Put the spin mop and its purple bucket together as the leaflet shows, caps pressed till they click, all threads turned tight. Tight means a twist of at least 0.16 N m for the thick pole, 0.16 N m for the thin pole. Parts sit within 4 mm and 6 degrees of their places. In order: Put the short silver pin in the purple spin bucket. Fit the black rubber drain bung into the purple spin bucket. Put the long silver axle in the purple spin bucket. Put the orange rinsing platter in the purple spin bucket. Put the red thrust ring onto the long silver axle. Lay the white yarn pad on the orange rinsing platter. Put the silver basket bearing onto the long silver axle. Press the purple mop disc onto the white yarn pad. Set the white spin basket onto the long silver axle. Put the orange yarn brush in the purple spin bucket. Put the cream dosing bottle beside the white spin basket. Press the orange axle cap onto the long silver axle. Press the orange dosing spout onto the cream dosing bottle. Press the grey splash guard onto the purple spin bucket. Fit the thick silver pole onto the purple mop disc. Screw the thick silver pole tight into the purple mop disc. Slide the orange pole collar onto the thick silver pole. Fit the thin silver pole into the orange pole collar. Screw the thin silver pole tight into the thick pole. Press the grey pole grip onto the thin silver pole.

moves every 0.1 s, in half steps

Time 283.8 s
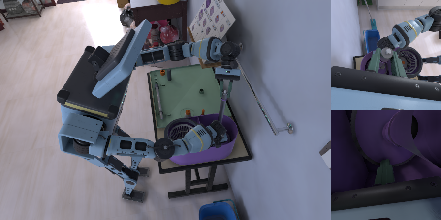C551 R549794414508599511599491514000e476726376 L552700429485570430402501522024e499688507

R504490499 L500504500503504503515
R503490500 L501502502
R500494500
L497500500
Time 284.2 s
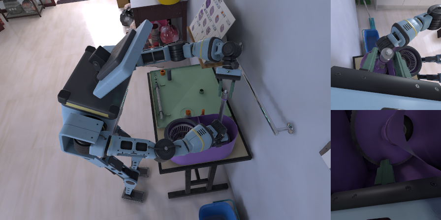C551 R549793414508599511599491514000e477726374 L552700429483570431403500523039e500688506

hold
hold
hold
hold
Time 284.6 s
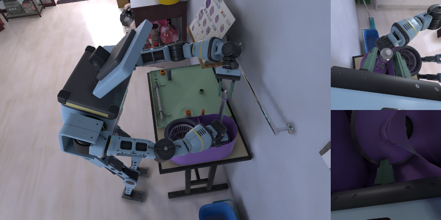C551 R549793414508599510599491514000e477725374 L552700429483571431403500523039e500688506

R500500500
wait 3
L498502501
hold
hold
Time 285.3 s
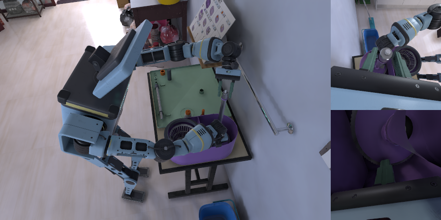C551 R549793414508599511599491514000e477725374 L551701429483571431403499523039e499688506

hold
R499476498503502500500 L508474525e495476507
R499452498508504501500 L511450553
R500446503518508500500 L505442577502496499500
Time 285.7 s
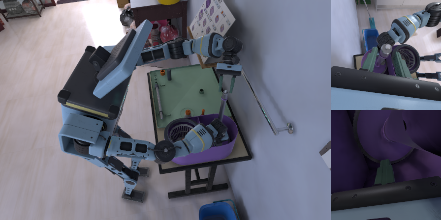C551 R549787414508599513599490512000e477724371 L553695435483571431403500523039e499684508

R498456510527512501540 L497456589504494499517
R500458513530514501540 L486474601507492499500
R502456514531516503536 L471494605510490499500
R501458517531516503500 L460510604510488499500e465514613
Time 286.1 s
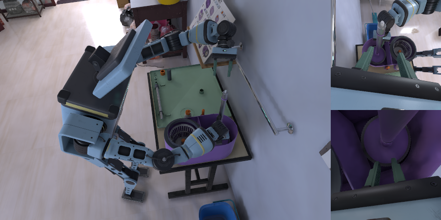C551 R549778416510594533599490499034e476725362 L549689456488574434401500517056e495683525

R501458517530516501500 L456518600507490499500e457514610
R502460514530516501500 L453528597507490499500
R504460515530518501500 L452534595508490501500
R504462515529518504500 L450538592508490501500
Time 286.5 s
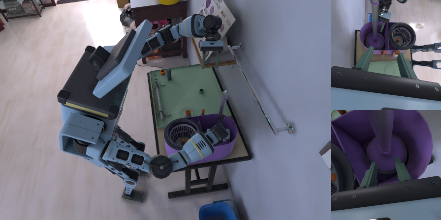C551 R550768420515585551598492484041e473728356 L539694477495578438400500508056e484688548

R503464516529516504500 L450542589508490501500
R504468517528518502500e487514482 L448546588507490502500
R505472519527516501500 L447548586507490502500
R505484512517510501500 L447552584506490500500
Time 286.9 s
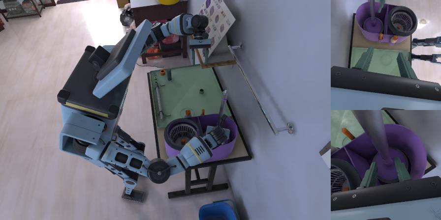C551 R551761423521573566596498471041e471731353 L528704496500581441400499500056e469693565

R501496504 L448554581506490500500
L448556581506490500500
L449558579506490500500
L448560578507490502500
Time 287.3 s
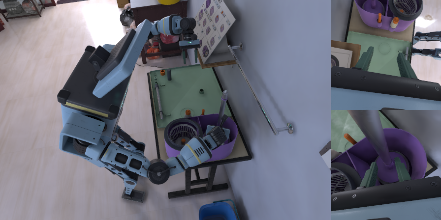C551 R551761424522571567595500469041e471731353 L517717514504583445400500492056e449696577

L449562577507490502500
L452562577504490502500
L452564577503490500500
L455564577503490500500e415496514
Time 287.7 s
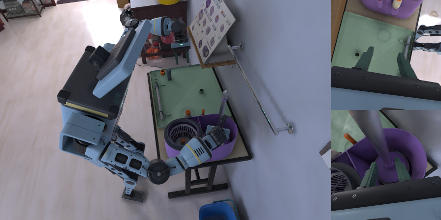C551 R551761424522571567595500469041e471731353 L506731531508585448401499484056e429694583

L456564579504490502500e427496507
L458564577504490502500
L456568579504488502500
L459566579503488500500
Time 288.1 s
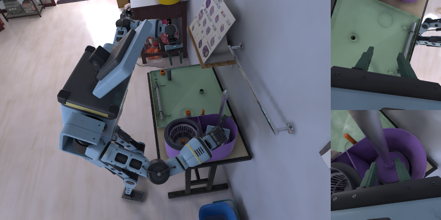C551 R551761424522571567595500469041e471731353 L496745548511586451403499476056e414693583

L459566579503490500500
R500500500 L461568578503490500500
L461568578503490500500
L461568578503490500500
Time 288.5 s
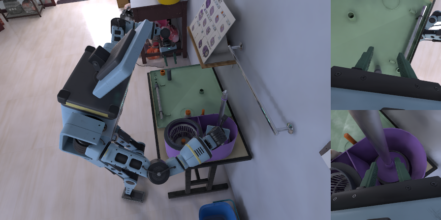C551 R551761424522571567595500469041e471731353 L488760565515587453405499468056e406691583

L462568579500488500500e486510499
L464568578500488500500e489516499
L462570576502490499500
L462570576502490499500
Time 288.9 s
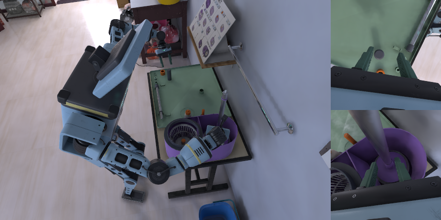C551 R551761424522571567595500469041e471731353 L479775582519587454408499461056e404694583

L462570576500488500500
L464570575500488500500
L464570572500490500500
L468566561
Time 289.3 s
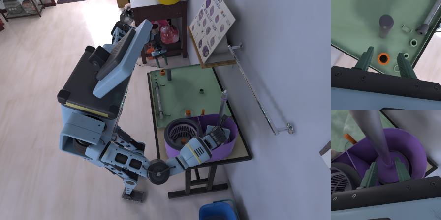C551 R551761424522571567595500469041e471731353 L471791598523586455412499453056e409699583

L475554548
L486530527
L495510510
L498502501
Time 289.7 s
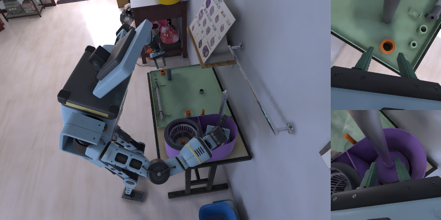C551 R551761424522571567595500469041e471731353 L468798605523586455412499453056e415702583

hold
hold
hold
hold
R498502501 L499498498
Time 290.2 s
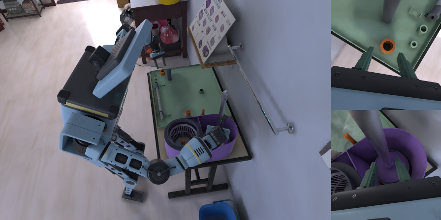C551 R551761424522571567595500469041e471731353 L468798605523587456412499453056e415702583

hold
L500500500
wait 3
Le484510500
Le476518499
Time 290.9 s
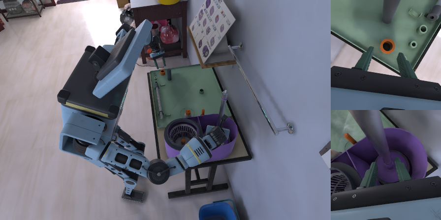C551 R551761424522571567595500470041e471732353 L468798604523587456412499453056e415702583

Le469526497
Le465532496
Le462536495
Le461538497
Re501500502 L498500501e443566488
Le437576485
